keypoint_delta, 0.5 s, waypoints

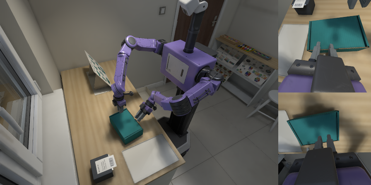R -118 825 690, 0 100 -1, -57 0 82, 18. L 7 892 668, -62 63 -47, -41 25 88, 30. Base. Camera 1746, 1 69 73, 100 -2 0

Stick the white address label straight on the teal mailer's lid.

R500493503500499500500499501 L484521387477469487448420496
